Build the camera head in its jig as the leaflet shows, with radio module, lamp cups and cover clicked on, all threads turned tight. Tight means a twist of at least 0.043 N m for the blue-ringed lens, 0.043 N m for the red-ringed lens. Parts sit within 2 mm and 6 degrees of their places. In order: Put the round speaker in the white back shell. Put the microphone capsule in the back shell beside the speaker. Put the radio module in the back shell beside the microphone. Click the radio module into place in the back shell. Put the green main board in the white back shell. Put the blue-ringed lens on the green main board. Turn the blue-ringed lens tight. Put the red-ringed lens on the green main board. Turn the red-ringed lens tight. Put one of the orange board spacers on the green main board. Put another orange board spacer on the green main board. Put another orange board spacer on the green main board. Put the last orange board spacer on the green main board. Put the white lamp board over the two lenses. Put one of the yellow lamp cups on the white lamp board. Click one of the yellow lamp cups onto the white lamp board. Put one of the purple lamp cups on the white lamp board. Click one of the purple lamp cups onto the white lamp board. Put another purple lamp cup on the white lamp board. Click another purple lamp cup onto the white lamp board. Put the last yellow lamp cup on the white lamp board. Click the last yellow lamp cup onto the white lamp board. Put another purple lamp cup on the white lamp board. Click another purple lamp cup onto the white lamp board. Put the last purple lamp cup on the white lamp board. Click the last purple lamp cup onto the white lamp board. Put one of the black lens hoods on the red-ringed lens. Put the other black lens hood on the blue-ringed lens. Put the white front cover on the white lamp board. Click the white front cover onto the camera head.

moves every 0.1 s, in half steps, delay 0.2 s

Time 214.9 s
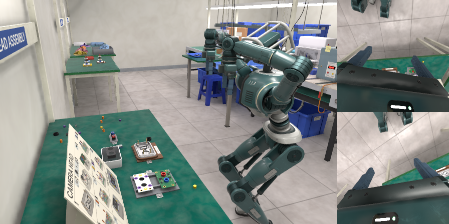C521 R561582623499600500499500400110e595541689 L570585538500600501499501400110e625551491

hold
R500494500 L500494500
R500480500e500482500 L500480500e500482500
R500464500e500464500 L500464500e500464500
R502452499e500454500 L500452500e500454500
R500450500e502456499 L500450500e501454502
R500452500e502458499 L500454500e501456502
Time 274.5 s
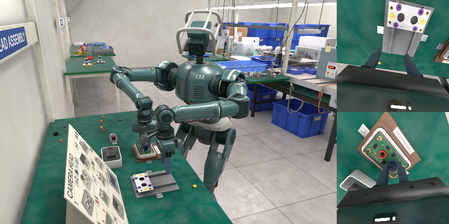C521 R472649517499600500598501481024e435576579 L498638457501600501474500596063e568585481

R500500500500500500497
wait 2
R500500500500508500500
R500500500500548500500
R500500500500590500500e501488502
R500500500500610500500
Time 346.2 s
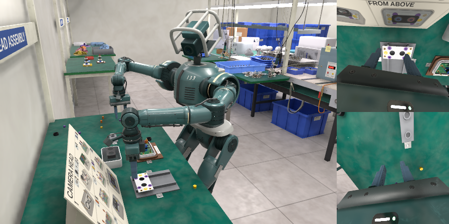C521 R432639586500600501406500466035e430576659 L469639450501600501486500599063e541585465

R431518559500498500500
R426518562500498500500
R426518562
R426520562501496502500
R426522562
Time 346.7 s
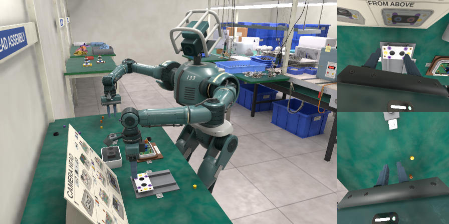C521 R415643600500600501407500464023e435581670 L469639450501600501486500599063e541585465

R429524560e513506520
R441528549498498501500e508504512
R455530537e503506505
R472530523e500506500
R486524512e499502498
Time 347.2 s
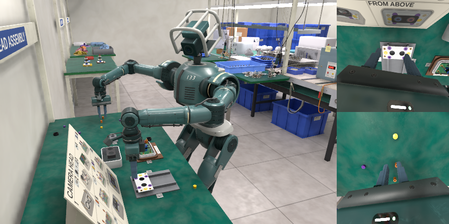C521 R397650614500600500408500462023e438583676 L469638450501600501486500599063e541585465

hold
R500504500
hold
hold
hold
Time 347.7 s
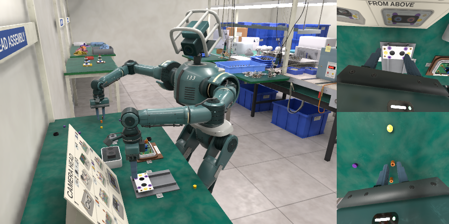C521 R395654617499600500408499462023e438584676 L469638450501600501486500599063e541585465

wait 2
R499504498
R499510498500498500500
R500516500
R500518500
R500516500
R500510500
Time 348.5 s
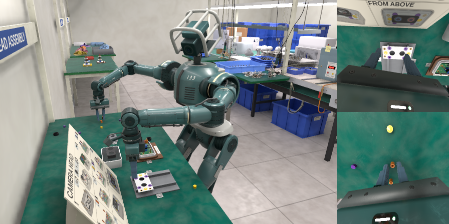C521 R395655616499600500408499461023e438584676 L469639450502600501486500599063e541585465

hold
hold
R500500500500500500487
hold
hold
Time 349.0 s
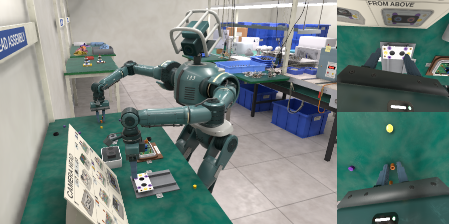C521 R395658617499600500408499461023e438585675 L469639450502600501486500599063e541585465

hold
R500498500
R502488496500500500497
R508476490
R520470472
R533470452
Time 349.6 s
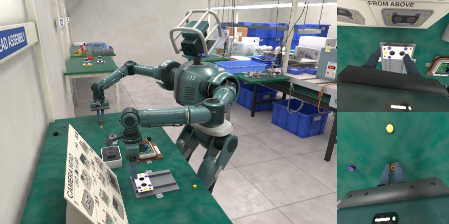C521 R395657616499600500408499461011e438585675 L469639450502600501486500599063e541585465

R547476430
R558480418
R562486413
R562490413500498500500e471484442
R561490411e471482435
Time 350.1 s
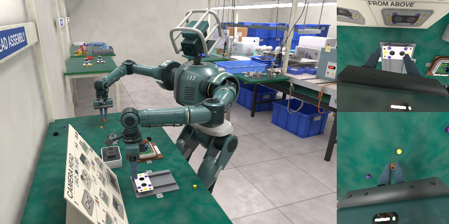C521 R404650602499600500408499461011e434583670 L469639450502600501486500599063e541585465

R562490410e473480427
R562490410
R562490413
R562490413
R561490411499498498500
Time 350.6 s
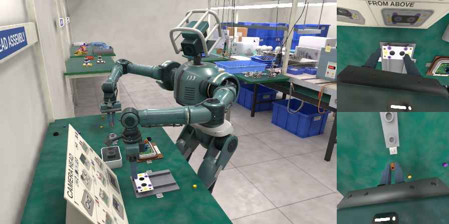C521 R421647579498600500408499460011e427578652 L469639450502600501486500599063e541585465

R561490411
R561490411500498500500e500484403
R562490413e506486402
R561488411
R562490413
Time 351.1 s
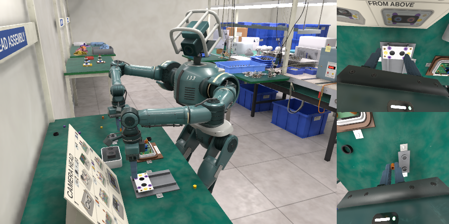C521 R436645558499600500409499459011e425576627 L469639450502600501486500599063e541585465

R562490413
R561490411
R561490411500498500500
R561492411
R560494414
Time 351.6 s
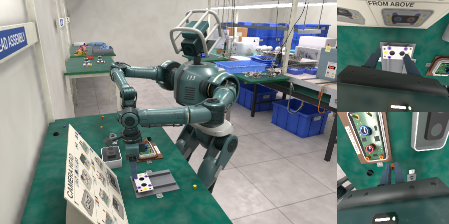C521 R454642532499600501409499459011e430575601 L469639450502600501486500599063e541585465

R552504427497500499500
R542512440
R525518462
R513520479
R503514493
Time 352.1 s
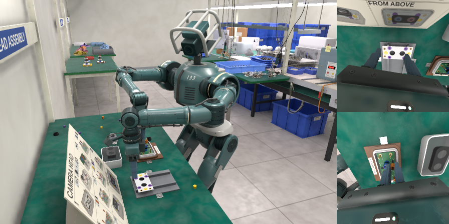C521 R468642511499600501409499458011e443577581 L469639450502600501486500599063e541585465

hold
R500500500
hold
hold
hold
hold
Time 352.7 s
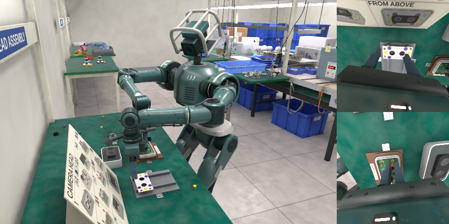C521 R470645509499600500409499458011e445579578 L469639450502600501486500599063e541585465

R501504502500498500500
R501508502
R501510502
R498510501
R500514500
R500520500
R500522500
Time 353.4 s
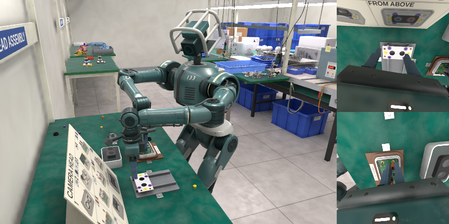C521 R470646509499600500410499457011e444580578 L469639450502600501486500599063e541585465

R500522500
R500516500
R500510500
hold
hold
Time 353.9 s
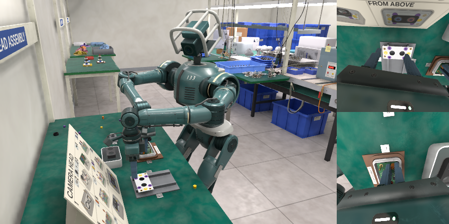C521 R470651509499600500410499457011e445582578 L469639450502600501486500599063e541585465

R500504500501500502505
hold
hold
hold
R500496500
R500482500
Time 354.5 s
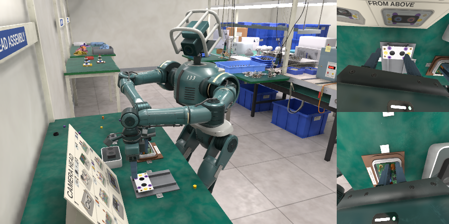C521 R470652509498600500410498457016e445583577 L469639450502600501486500599063e541585465

R499468503500500500507
R495460511e493470512
R486462522
R469472547
R454482572
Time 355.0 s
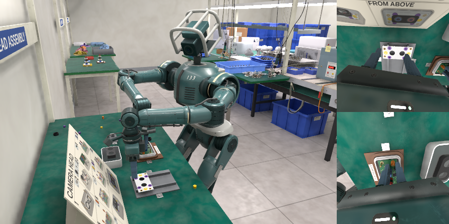C521 R469647510498600500410498457016e444579579 L469639450502600501486500599063e541585465

R445492590
R442500597502498499500
R440506598
R439506599
R439506599
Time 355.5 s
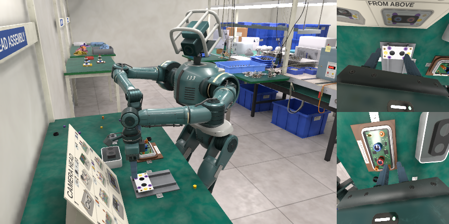C521 R458642529498600500410498457023e432575597 L469639450501600501486500599063e541585465

R439506599500498500500e479498608
R440506598e487498610
R440506598e496500609
R440506598
R439504599
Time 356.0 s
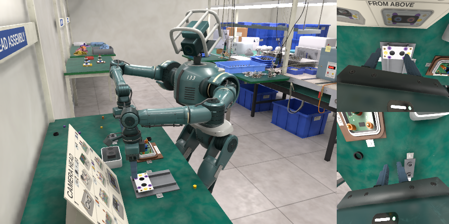C521 R442644555499600500410499456023e425575626 L469638450501600501486500599063e541585465

R439504599
R439506599
R439506596503498501500
R440506598
R439504599500498500500e538514578
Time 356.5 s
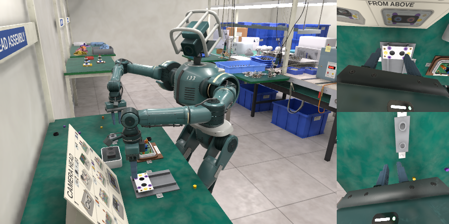C521 R426645581499600500410499456023e428578655 L469639450501600501486500599063e541585465

R439506599e541512571
R438506597e541512564
R440506598
R440506598
R442510597501498502500
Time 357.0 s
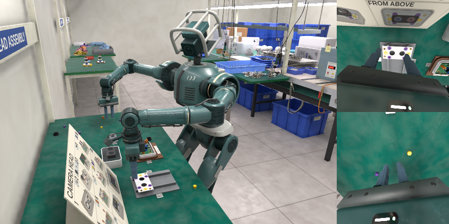C521 R409647607499600500411499454023e438582676 L469639450502600501486500599063e541585465

R446516585
R456522568
R471524543
R487524523
R496516508
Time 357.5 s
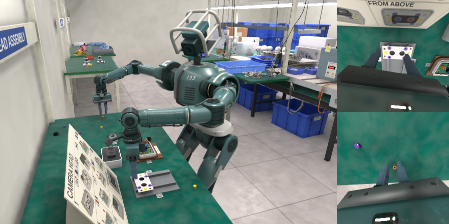C521 R395650630499600500411499454023e446586685 L469639450501600501486500599063e541585465

hold
hold
hold
hold
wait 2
R499506498
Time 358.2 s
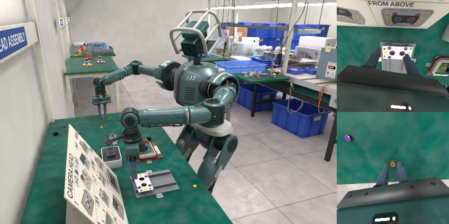C521 R394654633499600501411499454023e446586685 L469639450502600501486500599063e541585465

R499512498
R500518500
R500518500
R500514500
R500510500
hold
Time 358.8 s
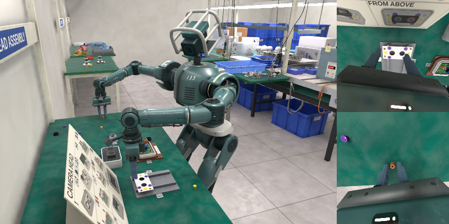C521 R393657633499600501411499454023e446587685 L469639450502600501486500599063e541585465

hold
R500500500500500500487
hold
hold
hold
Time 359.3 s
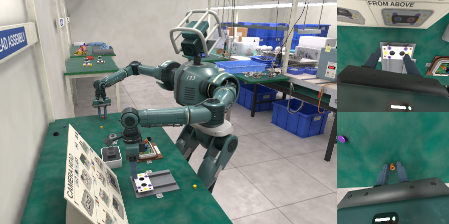C521 R393658633499600501411499454023e445587685 L469639450502600501486500599063e541585465

R502498499500500500497
R502486496
R508474490
R520468469
R536470449
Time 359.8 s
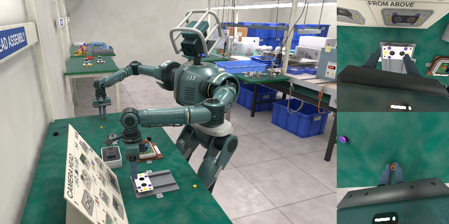C521 R394658633499600501411499454010e446587685 L469639450502600501486500599063e541585465

R550476428
R558484415e474486469
R564490409e467480457
R564490409
R564490409499500498500
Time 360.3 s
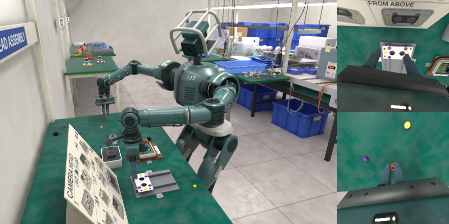C521 R404650618498600501411499454010e443585681 L469638450502600501486500599063e541585465

R564490409
R564492409
R564492409
R563492407e465476415
R564492409
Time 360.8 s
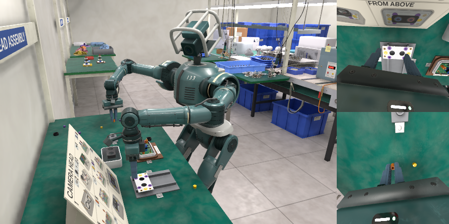C521 R419648596499600501411499454010e433581666 L469639450502600501486500599063e541585465

R562490410
R562490410
R561490408
R564492409
R564492409e504486391
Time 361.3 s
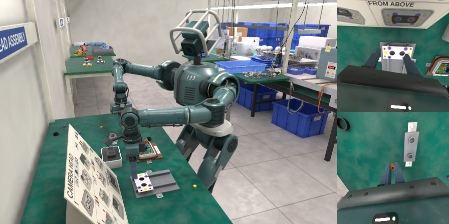C521 R437645570499600500411499454010e425576642 L469639450502600501486500599063e541585465

R564490409
R562490410
R562490410
R562490410
R563490407
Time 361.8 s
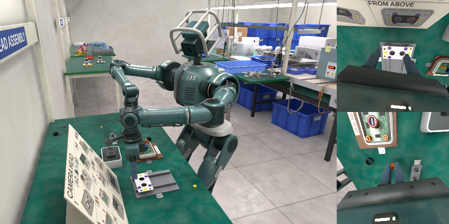C521 R454643545499600500411499454010e427574613 L469639450502600501486500599063e541585465

R564494409
R562496410
R554504423
R544512437
R528520459
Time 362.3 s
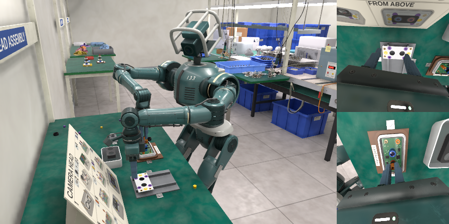C521 R471641521499600500411499454010e438574587 L469639450502600501486500599063e541585465

R513522479
R502514492
hold
hold
hold
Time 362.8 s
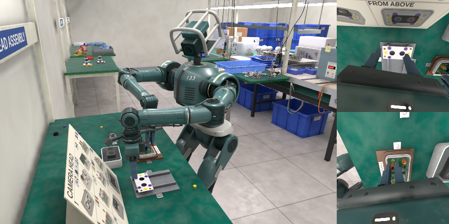C521 R478645511499600500411499454010e446578577 L469639450502600501486500599063e541585465

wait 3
R500502500
R500506500502500499500
R501510502
R501510502
R500514500
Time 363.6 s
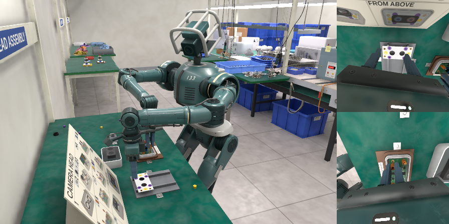C521 R478646511499600500411499454010e445578577 L469639450502600501486500599063e541585465

R500520500
R500522500
R500520500
R500516500
R500510500
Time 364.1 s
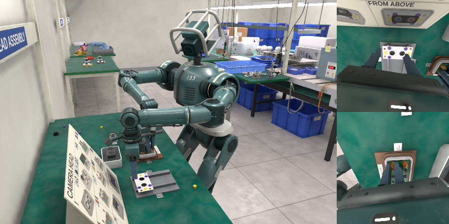C521 R478650512499600501411499454010e446581577 L469639450502600501486500599063e541585465

hold
hold
R500504500500500500505
hold
R500502500
hold
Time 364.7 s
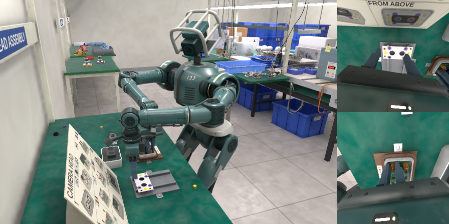C521 R478652512499600501411499454014e446582577 L469639450501600501486500599063e541585465

R500490500 L501500502500506500506
R498476501 L502504503500516500500
R498464504500500500530 L505510504500530500500
R495460511500502500500 L507514507500548500500
R487460528500504500500e484468523 L509518511503564501500
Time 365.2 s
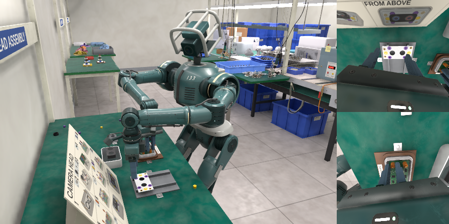C521 R478649512499600500411499454015e445581577 L469639450501600500494500600069e541585465

R475466553500506500500 L512518514503570501500
R463474573501508502500 L512518514501572502500
R458482588502508499500 L512520514500574500500
R455486595502510499500 L511522512502574499500
R455490598500510500500 L512520511502574499500
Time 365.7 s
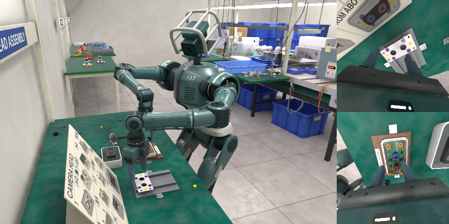C521 R472640524498600500409499458045e439573587 L472644453500600500551500586069e545587464

R455490598501510502500 L512518511501568502500
R455490598503510501500 L509516511501558502500
R454490596502510499500e479488605 L507512507500544500500
R452490597500510500500e487492613 L503506505500530500500
R455490598500510500500 L502504503500518500500
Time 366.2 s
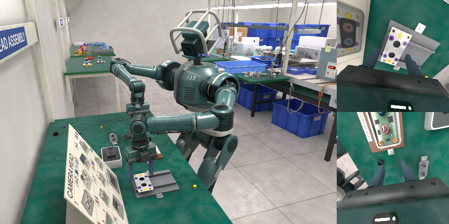C521 R460637550499600501406499467045e428571612 L475649456500600500591500542069e549590463

R455490598503510501500
R454490596503510501500
R455492595500510500500
R458500588500508500500
R465510577501506502500e528516588
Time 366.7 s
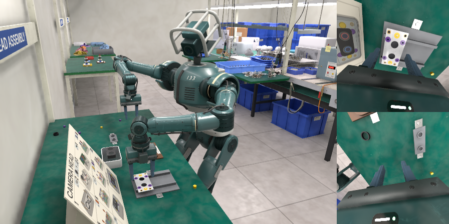C521 R448635575499600500403499476045e426571643 L475650457500600500595500532069e549590463

R475516553503506501500
R486520529
R495518513
R498508504500502500500
hold
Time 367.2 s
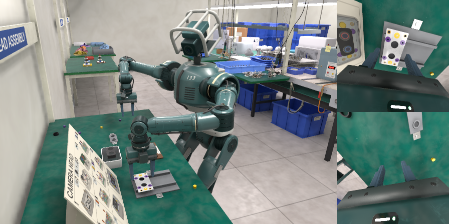C521 R441638590499600501402499480045e432576664 L475649457500600500595500532069e549590463

hold
hold
L500516500
L502530499
L503532501
L500522500
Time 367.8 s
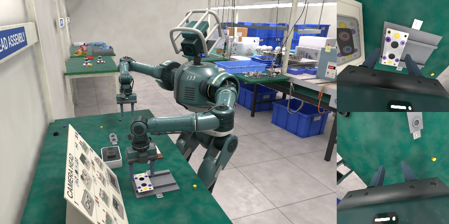C521 R441638591499600501402499481045e432576664 L475650457500600500595500532069e549590463

L500512500
L500508500
hold
hold
L500500500503500501486
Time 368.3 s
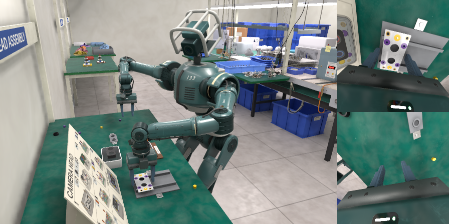C521 R441638590499600501402499481045e432576664 L475656457500600500595500532069e549593463

hold
hold
hold
L500498500
L501486504
